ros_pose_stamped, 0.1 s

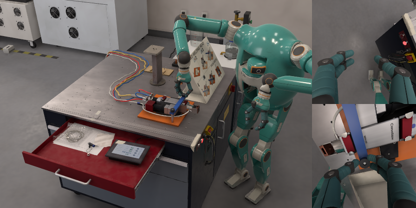R 466 -222 906, 1 1 -100, 25 -97 -1, 21, tips 0 -20 145, 12 15 146, -12 21 146. L 456 273 944, 37 1 -93, 0 -100 -1, 47, tips 0 33 146, 12 -32 146, -12 -31 146. Base. Camera 1721 1119 2002, -52 -67 -54, -78 63 -3
right_pose: {position: {x: 0.4664, y: -0.2222, z: 0.9060}, orientation: {x: -0.992, y: -0.124, z: -0.004, w: 0.005}}
right_gripper: {position: 0.0205}
right_thumb: {thumb_x: 0.0000, thumb_y: -0.0196, thumb_z: 0.1452}
right_index: {index_x: 0.0115, index_y: 0.0154, index_z: 0.1457}
right_middle: {middle_x: -0.0115, middle_y: 0.0206, middle_z: 0.1464}
left_pose: {position: {x: 0.4564, y: 0.2733, z: 0.9442}, orientation: {x: -0.982, y: 0.001, z: -0.191, w: 0.003}}
left_gripper: {position: 0.0474}
left_thumb: {thumb_x: 0.0000, thumb_y: 0.0330, thumb_z: 0.1456}
left_index: {index_x: 0.0115, index_y: -0.0315, index_z: 0.1465}
left_middle: {middle_x: -0.0115, middle_y: -0.0314, middle_z: 0.1463}
base: {forward: 0.0000, left: 0.0000, turn_left: 0.000}

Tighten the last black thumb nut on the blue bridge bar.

right_pose: {position: {x: 0.4658, y: -0.2223, z: 0.9062}, orientation: {x: -0.992, y: -0.123, z: -0.004, w: 0.005}}
right_gripper: {position: 0.0303}
right_thumb: {thumb_x: 0.0000, thumb_y: -0.0256, thumb_z: 0.1452}
right_index: {index_x: 0.0115, index_y: 0.0244, index_z: 0.1457}
right_middle: {middle_x: -0.0115, middle_y: 0.0266, middle_z: 0.1464}
left_pose: {position: {x: 0.4563, y: 0.2733, z: 0.9444}, orientation: {x: -0.982, y: 0.001, z: -0.191, w: 0.003}}
left_thumb: {thumb_x: 0.0000, thumb_y: 0.0329, thumb_z: 0.1452}
left_index: {index_x: 0.0115, index_y: -0.0311, index_z: 0.1465}
left_middle: {middle_x: -0.0115, middle_y: -0.0313, middle_z: 0.1463}
base: {forward: 0.0000, left: -0.0001, turn_left: 0.000}
